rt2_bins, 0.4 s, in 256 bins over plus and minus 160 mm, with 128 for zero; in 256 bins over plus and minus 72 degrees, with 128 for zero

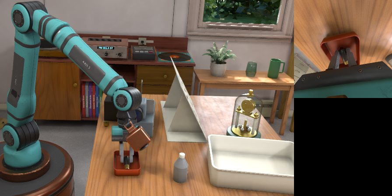R 699 -212 24, 10 -22 -97, 91 41 0, 22. Camera 1094 -1246 725, -28 88 -38, 95 32 5

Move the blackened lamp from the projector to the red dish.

0 128 128 128 128 128 128 208
